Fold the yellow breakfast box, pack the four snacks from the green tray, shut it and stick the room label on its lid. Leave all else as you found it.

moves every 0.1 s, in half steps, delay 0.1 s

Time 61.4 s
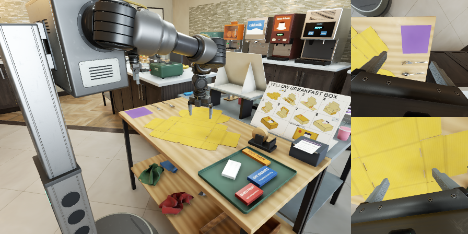C524 R535614504508598516590500457110e536520439 L430582576501600503475498597110e375486568

L507524432503570494500
L507524432503570494500
L507524432503570494500
L507522432503568494500e507510501
L505524431504566493500e507510501
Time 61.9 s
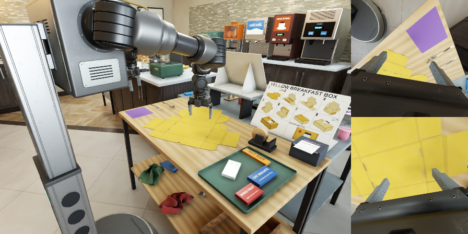C524 R535614504508598516590500457110e536520439 L432588559507600503536495593110e375489568

L508524430504566490500
L508524430504564490500
L507524429504564490500
L507524432504562490500
L508524430505560489500
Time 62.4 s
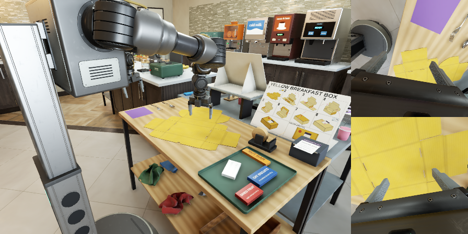C524 R535614504508598516590500456110e536520439 L433594542516599500580487559110e377494569

Re501500499 L508522430507558487500e513528501
L507522429508558486500e516530498
L507524429507558484500e508536500
L508524430507556484500
L507524432510552484500
